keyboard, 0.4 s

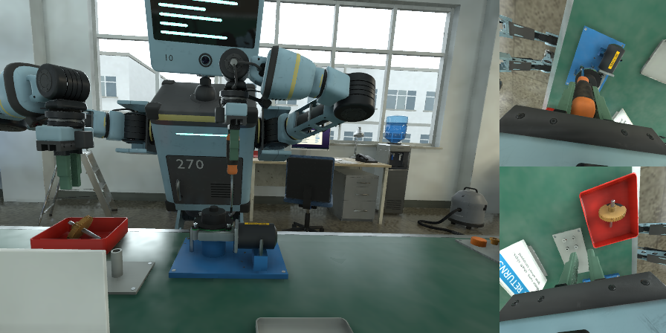R -388 131 542, 0 100 -1, -3 1 100, 19. L -40 65 628, 1 100 1, 18 1 -98, 29. Base. Camera 318, 1 15 99, 100 -4 0

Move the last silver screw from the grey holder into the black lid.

L> f1 w1 q51 x29
